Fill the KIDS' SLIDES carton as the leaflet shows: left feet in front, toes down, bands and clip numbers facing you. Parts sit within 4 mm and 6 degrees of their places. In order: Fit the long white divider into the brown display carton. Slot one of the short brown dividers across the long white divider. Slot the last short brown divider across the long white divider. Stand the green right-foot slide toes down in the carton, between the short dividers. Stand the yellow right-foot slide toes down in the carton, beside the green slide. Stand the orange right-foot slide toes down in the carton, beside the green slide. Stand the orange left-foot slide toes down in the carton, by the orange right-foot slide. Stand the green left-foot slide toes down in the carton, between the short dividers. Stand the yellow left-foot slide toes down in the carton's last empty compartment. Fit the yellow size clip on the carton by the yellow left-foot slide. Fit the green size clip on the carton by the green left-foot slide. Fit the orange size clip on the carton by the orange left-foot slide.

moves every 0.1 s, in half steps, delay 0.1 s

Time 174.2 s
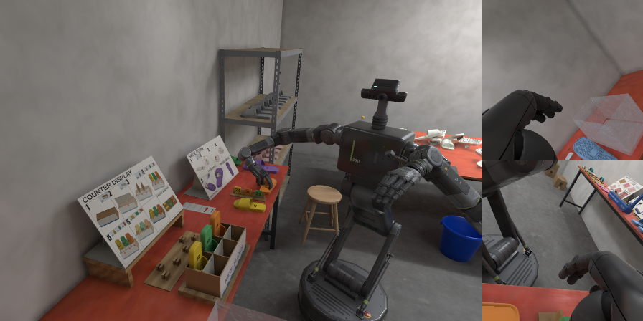C524 R539695614515599500576488436076t515501624i523592626m506593626r490540566l479539559e574632663 L608608428454582466567557548096t515512623i521394624m504394625r487393622l472396602e707632440

R527514576501446522500e535496529
R520510559502458516500e529504521
R516506543503468510500
R507502524503482505500
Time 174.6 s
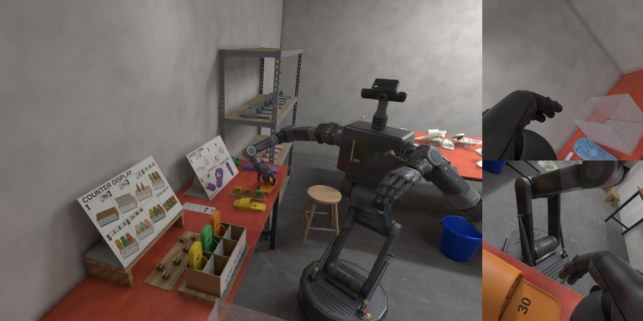C524 R543697627502600502593499464076t515501624i523592626m506593626r490540566l479539559e580632668 L608608428454582466567557548096t515512623i521394624m504394625r487393622l472396602e707632440

R503500508
hold
hold
hold
